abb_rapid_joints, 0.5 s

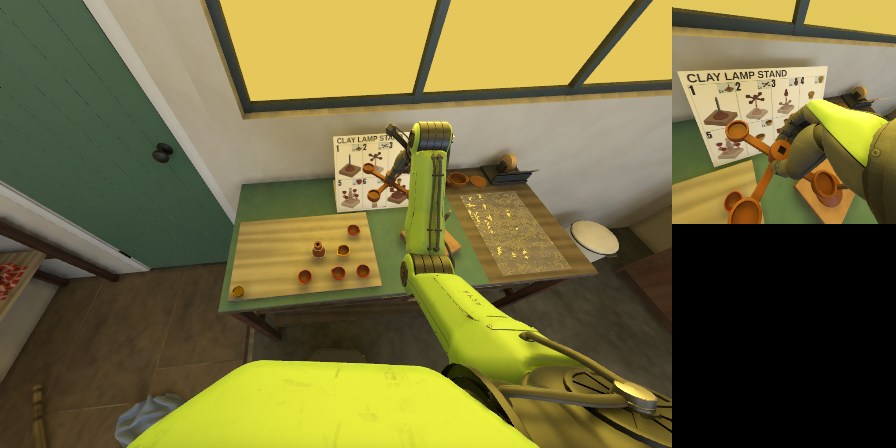R joints 39 2 91 -98 38, 642 -157 1100, 2 35 -94, 84 -51 -17, 27, tips 15 24 124, 24 66 125, 6 66 125, -10 43 56. Torso joints 841. Base. Camera 122 2 1584, 56 2 -83, 3 -100 0
MoveAbsJ [38.6,1.9,91.4,-98.5,38.0], vmax, fine, tool0;
g_MoveTo 26.9;
Set_thumb [15.3,23.9,124.2];
Set_index [23.6,65.5,125.1];
Set_middle [6.2,66.1,125.4];
Set_ring [-10.2,43.3,56.1];
Set_torso [840.8];
Set_base [0.0,0.0,0.0];

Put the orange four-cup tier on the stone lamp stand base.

MoveAbsJ [38.7,1.8,91.5,-98.6,38.0], vmax, fine, tool0;
g_MoveTo 12.0;
Set_thumb [17.1,45.3,118.3];
Set_index [22.6,56.4,122.3];
Set_middle [5.8,53.3,119.7];
Set_base [0.0,0.0,-10.3];
